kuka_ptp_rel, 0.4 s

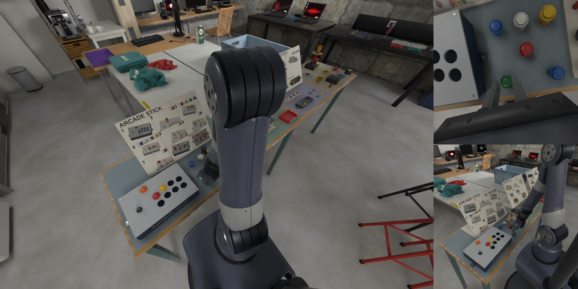R joints 12 22 135 44 11 111, 330 -26 60, 28 8 -96, 26 -97 0, 28. Torso joints 510. Camera 7 114 711, 55 -33 -77, -51 -86 0

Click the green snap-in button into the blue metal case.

PTP_REL {A1 0.11, A2 0.66, A3 0.05, A4 2.77, A5 -0.47, A6 -2.94}
